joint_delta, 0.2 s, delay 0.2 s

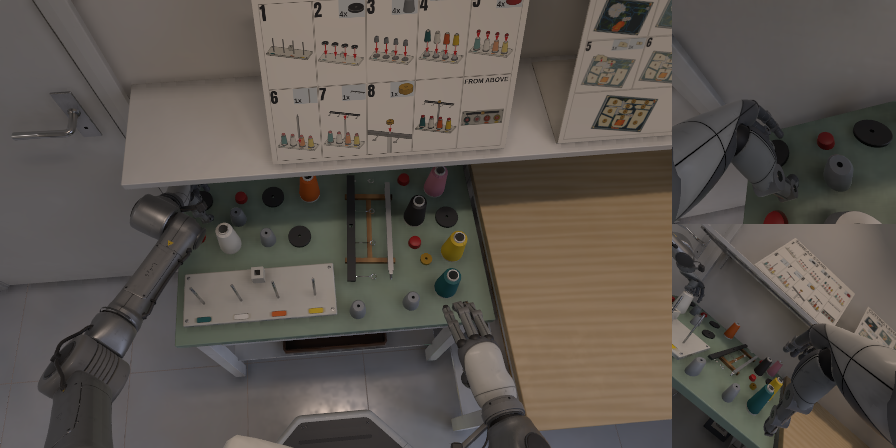R joints -46 26 -26 135 -50 -21 52, 319 -239 947, 54 0 -84, 83 15 54, 104, tips 9 -10 133, 25 112 135, 7 113 135, -11 113 131. L joints 30 28 -40 62 30 -34 49, 738 263 767, 6 -34 -94, -99 -17 0, 42, tips 12 -11 130, 16 -91 131, 6 -47 80, -11 -43 72. Torso joints 850. Base. Camera 151 -5 1884, 41 -3 -91, -8 -100 0

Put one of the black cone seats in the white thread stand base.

Rt500500500i500500500m500500500r500500500 L514507496485526505483499t500500499i500500500m500500500r500500500 B500500500
